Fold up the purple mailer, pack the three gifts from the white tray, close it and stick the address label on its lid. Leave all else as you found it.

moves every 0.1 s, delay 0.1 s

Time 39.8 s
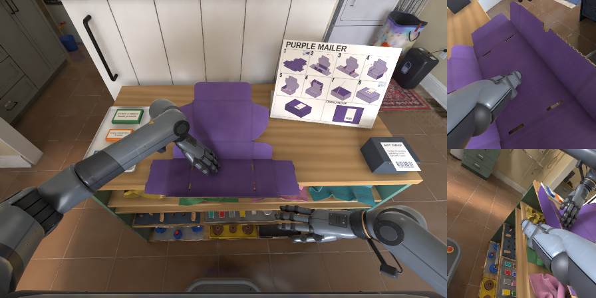C553 R563654291493600503408493537028t558603574i533643596m506653602r478644597e614578204 L471650348466594491406466499029t558397574i533357596m506347601r478356597e407596288 E500553

R499500502 Lm500516514
R497503507499496498500 Lm500516515
R494505515499493497500 Lm500517515
R493503524499494498500 Lm500517516
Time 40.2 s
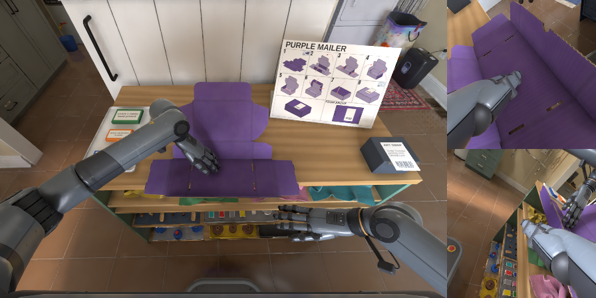C553 R562655293495600502406495534028t558603574i533643596m506653602r478644597e615579206 L471650348466594492406466499029t558397574i533357596m506347601r478356597e407596288 E500553

R492498531499497499500
R496491533499499498500
R499486533499501498500 Lm500516515
R497484533499501496500
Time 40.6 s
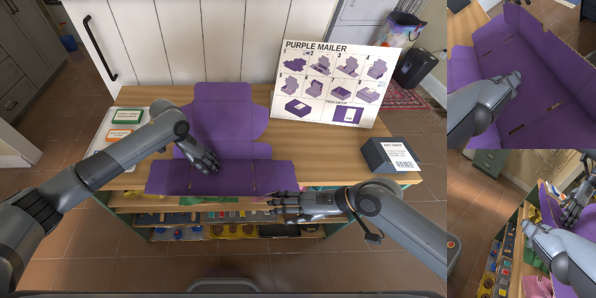C553 R560653305498600501404498530028t558603574i533643596m506653602r478644597e617585220 L471650348466594492406466499029t558397574i533357596m506347601r478356597e407596288 E500553

R493483533498500493500
R488483532498497491500
R485484530498494490500
R482484526497494488500
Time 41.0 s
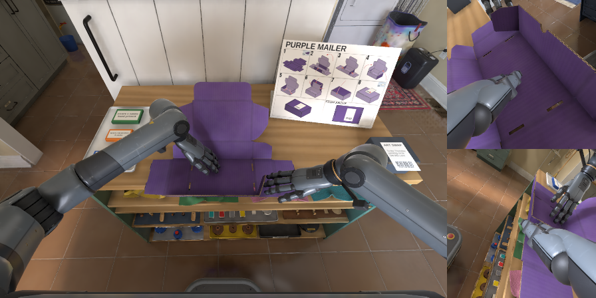C553 R557646319509600498404510526027t558603574i533643596m506652603r478644597e618587236 L471650348466594492406466499029t558397574i533357596m506347601r478356597e407596288 E500553

R479485520497495486500m500502498
R476489515497495485500
R473493511497495485500m500501499
R474496508498495487500 Lm500516516
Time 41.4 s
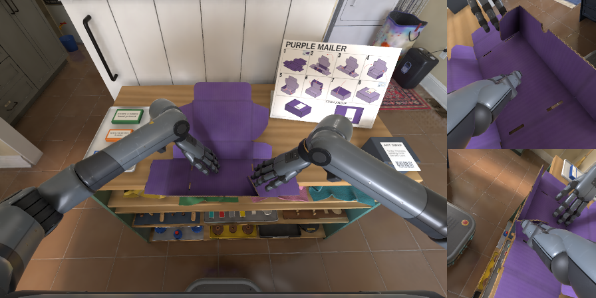C553 R548640326531595494407531517028t558603574i533642597m506654601r478644597e614590257 L471650348466594492406466499029t558397574i533357596m506347601r478356597e407596288 E500553

R479499506499496491500
R488500503
R498500501 Lm500517516
R516501497501503505500i500501499 Lm500519517
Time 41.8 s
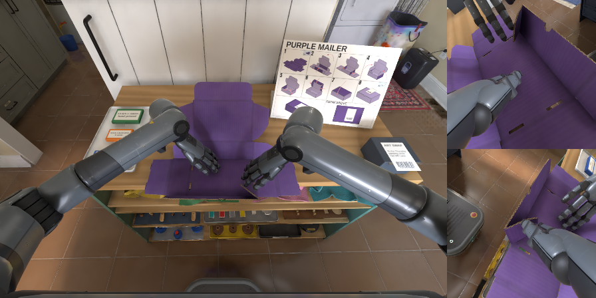C553 R542639328542591494410542513028t558603574i533642597m506653601r478644597e608592269 L471650348466594492406466499029t558397574i533357596m506347601r478356597e407596288 E500553

R533503494502506511500e524492459
R542506494502507515500e525489450
R543508497502508515500 Lm500517515
R542511504503508512500
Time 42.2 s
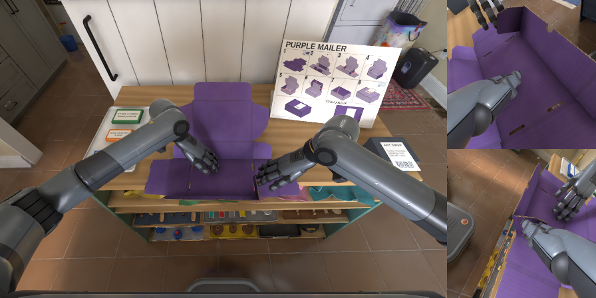C553 R555640325525597494406526522028t558603574i533643596m506653601r478644597e615589255 L471649348467594492406466499028t558397574i533357596m506348603r478356597e407596288 E500553

R542513511503509510500 Lm500515513
R536513522502510507500
R530511533501510503500 L494511498m500515513
R522510541500509501500
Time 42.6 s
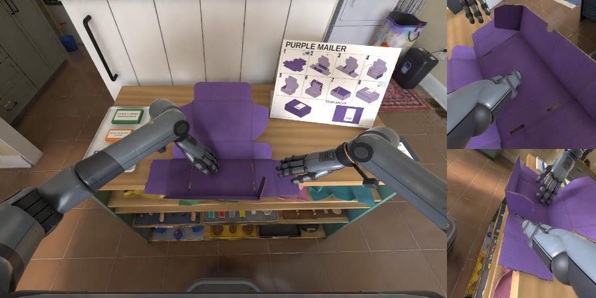C553 R572645331511599496407511536028t558603574i533643596m506653601r478644597e619586243 L471650348466594492406466499028t558397574i533357596m506348602r478356597e407596288 E500553

R515510545500506501500
R508510546500503500500
R502511546 L495511498m500515514
R496511546
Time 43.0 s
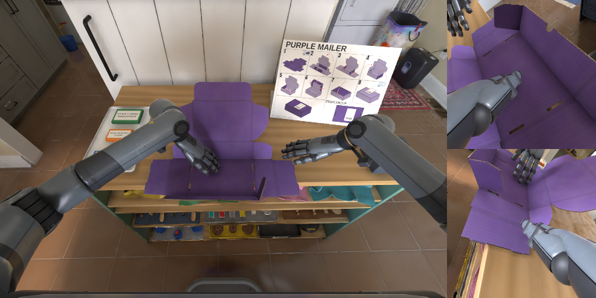C553 R578650350509599495410510543028t558603574i533643596m506653601r478644597e614590256 L471650348466594492406466499029t558397574i533357596m506347601r478356597e407596288 E500553

R490511543501500500500
R479509529
R471506512
R478503503
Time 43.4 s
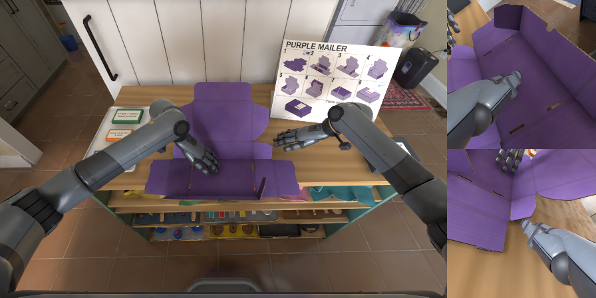C553 R572654364509599495410510543028t558603574i533643596m506653601r478644597e605593272 L471650348466594492406466499029t558397574i533357596m506347601r478356597e407596287 E500553

R491501501
hold
hold
R494497493
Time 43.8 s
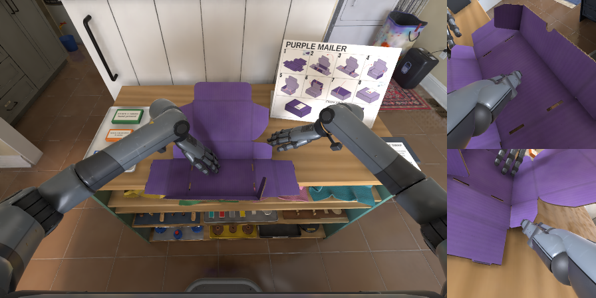C553 R568654364509599496410510543028t558603574i533643596m506653601r478644597e604594273 L471650348466594491406466499029t558397574i533357596m506347601r478356597e407596288 E500553

R488493484
R490488478501500501500
R494485474501500502500
R491486473500500502500
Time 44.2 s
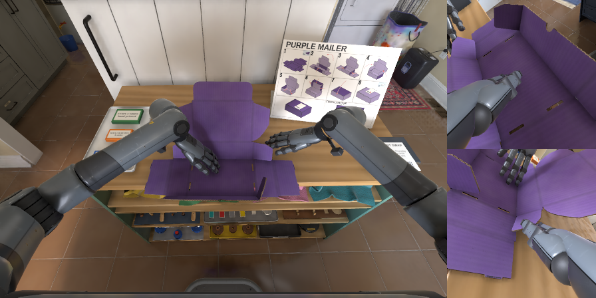C553 R565650357508600497411509544028t558603574i533643596m506653601r478644597e607595267 L471650348466594491406466499029t558397574i533357596m506347601r478356597e407596288 E500553

R484488474
R481491474
R480492475499499500500
R476495481499499499500
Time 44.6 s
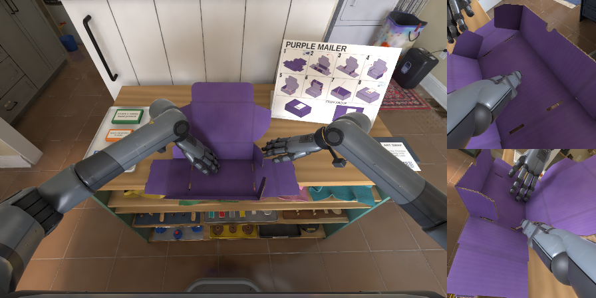C553 R558644344507600497411507544028t558603574i533642597m506653601r478644597e612594257 L471650348466594491406466499029t558397574i533357596m506347601r478356597e407596288 E500553

R472498489499500498500 Lm500516515
R468501499498500497500
R467502507497499496500
R471503509497499496500 L494511498
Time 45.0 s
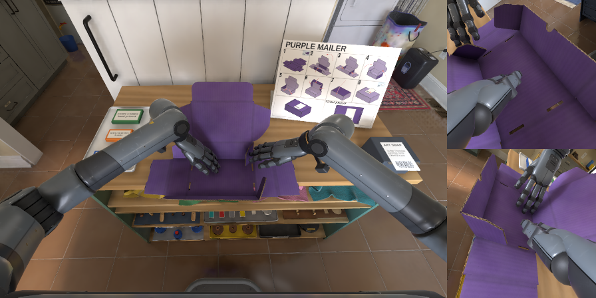C553 R545643341510599495411511544028t558603574i533643596m506653601r478644597e610596258 L471650348466594492406466499029t558397574i533357596m506347601r478356597e407596288 E500553

R479504506498500496500
R490503502499500497500 L496510498
R500501499 L496510498
R517499491501498502500
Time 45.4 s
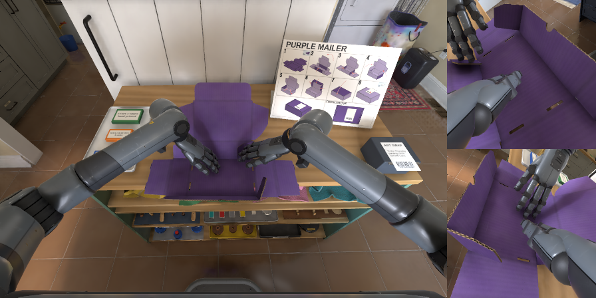C553 R538644342516599493411517543028t558603574i533643596m506653601r478644597e605598265 L471650348466594491406466499029t558397574i533357596m506347601r478356597e407596288 E500553

R533497483502497505500m500499500
R542496481502497506500
R544496483502497506500
R544497488502497505500m500501500e517484467
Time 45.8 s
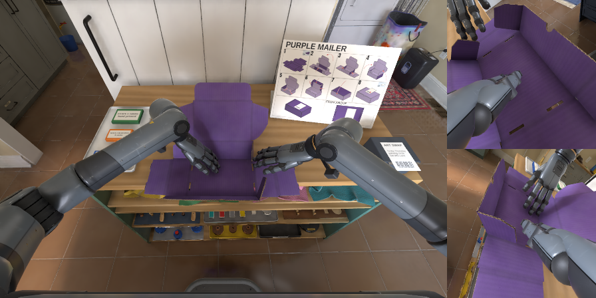C553 R552642335509600497409509540028t558603574i533643596m506652601r478644597e613593254 L471650348466594491406466499029t558397574i533357596m506347601r478356597e407596288 E500553

R543498491501498505500e512486471
R540504486501500505500e509488469 L495511498
R535510480501502504500
R529513474501504504500
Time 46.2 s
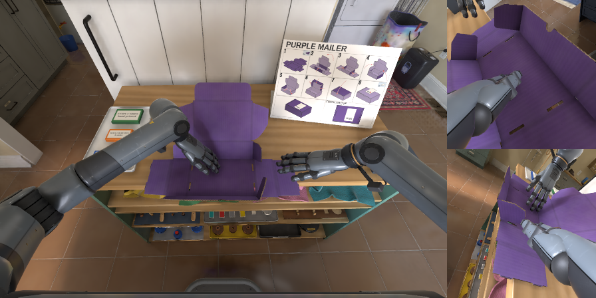C553 R570642328501600500408500539028t558603574i533643596m506653601r478644597e619586239 L471649348466594491406466499029t558397574i533357596m506347602r478356597e407596288 E500553

R523514470501504504500
R515516467501504504500
R508517465501505504500
R498517465501504503500
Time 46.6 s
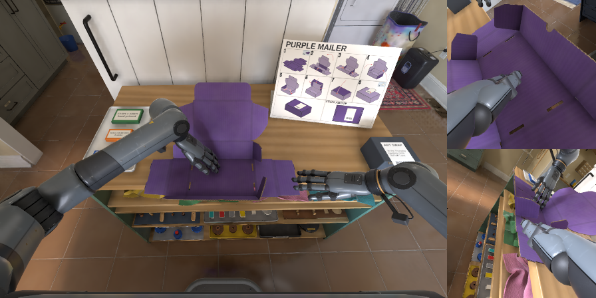C553 R579649313494600503411493545028t558603574i533643596m506653601r478644597e618583221 L471649348466594491406466499029t558397574i533357596m506347602r478356597e407596288 E500553

R490515467501504502500
R487512474500503501500 Lm500515514
R488508482500502501500
R493504492
